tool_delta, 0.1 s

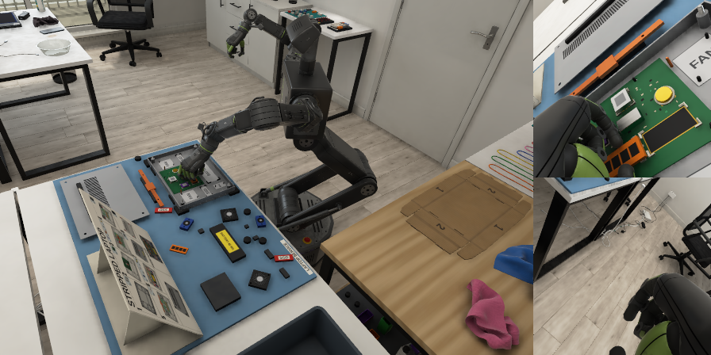R -109 748 1892, 0 100 0, -72 0 -70, 17, tips 17 24 107, 17 70 108, 7 43 74, -10 40 66, -21 39 59. L -228 933 1097, 0 100 0, 84 0 55, 10, tips 18 -29 107, 18 -63 108, 6 -44 65, -10 -42 58, -22 -41 53. Base. Camera 954, 5 64 77, 100 -7 0

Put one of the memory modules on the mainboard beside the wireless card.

R500500500500500500501t500500501i501499500m500500499r500500499l501500499 L500500498500500500490t500497498i500505498m500500500r500500500l500500500 B500500500
